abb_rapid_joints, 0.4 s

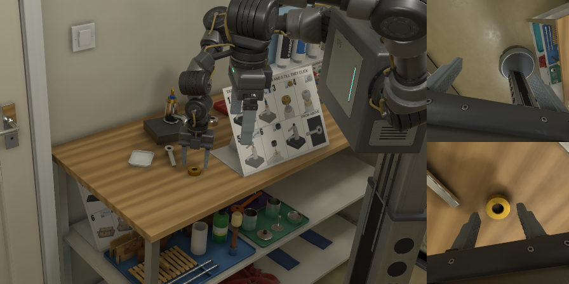R joints 79 33 -116 98 -59 -13 -104, 474 -259 861, 0 0 -100, -98 22 0, 60. L joints -26 147 35 90 -84 49 123, 481 411 1371, 0 0 -100, 0 -100 0, 110. Torso joints 856. Base. Camera 693 1381 1890, -14 -86 -50, -99 12 8
T_ROB_R: MoveAbsJ [79.4,33.0,-116.0,97.6,-59.5,-13.0,-104.1], vmax, fine, tool0;
T_ROB_R: g_MoveTo 59.6;
T_ROB_L: MoveAbsJ [-25.7,146.6,34.6,89.5,-83.9,48.9,122.7], vmax, fine, tool0;
T_ROB_L: g_MoveTo 110.0;
Set_torso [855.7];
Set_base [0.0,0.0,0.0];

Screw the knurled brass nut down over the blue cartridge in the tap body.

T_ROB_R: MoveAbsJ [77.1,32.3,-116.5,95.0,-57.4,-13.7,-106.1], vmax, fine, tool0;
T_ROB_L: MoveAbsJ [-25.7,146.6,34.5,89.5,-83.9,48.9,122.6], vmax, fine, tool0;
Set_base [0.1,0.0,0.0];
